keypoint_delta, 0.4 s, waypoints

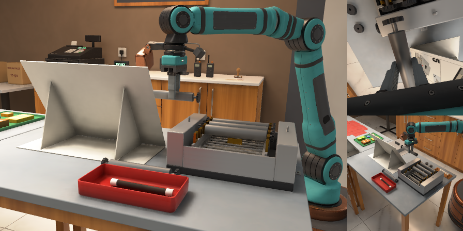R 5 144 973, 0 100 0, -33 0 -94, 27. Camera 296, 1 21 98, 100 -3 0

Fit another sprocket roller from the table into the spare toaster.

R609488379491499473509499524
